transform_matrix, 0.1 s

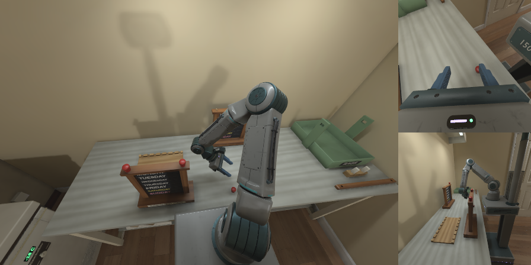R 349 -75 152, -30 -71 -64, -91 41 -3, 64. Base. Camera 4 139 800, 70 -10 -71, -14 -99 0
matrix: -0.287 -0.910 -0.299 0.349 -0.573 0.413 -0.707 -0.075 0.768 -0.031 -0.640 0.152; gripper: 0.064
base: 0.000 0.000 0.000

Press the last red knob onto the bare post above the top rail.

matrix: -0.328 -0.867 -0.376 0.323 -0.552 0.499 -0.668 -0.061 0.766 -0.012 -0.642 0.115
